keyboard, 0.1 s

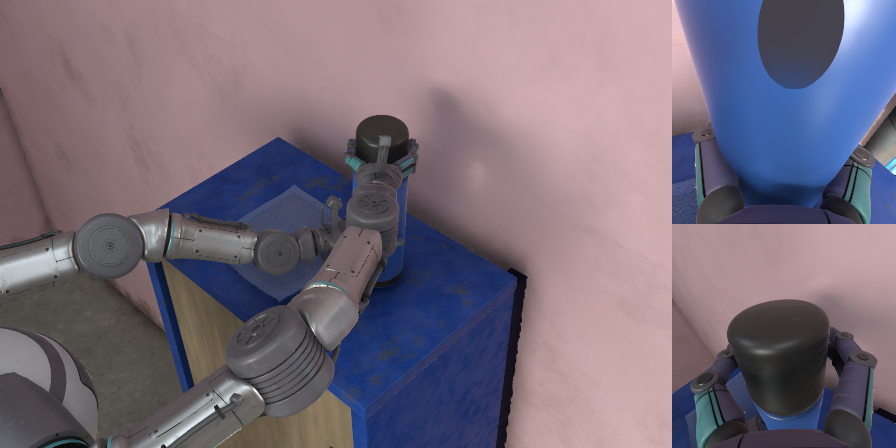R 25 675 906, 11 8 99, 99 7 -12, 67, tips 0 -41 96, 8 37 97, -8 37 97. L 28 825 917, 93 10 36, 36 0 -93, 62, tips 0 37 96, 8 -36 97, -8 -36 96. Camera 2088, -4 66 75, 100 6 0

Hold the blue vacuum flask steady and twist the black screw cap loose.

R> w1 q2 x13 thumb 0 -10 -1 index 0 6 0 middle 0 6 0 L> x15
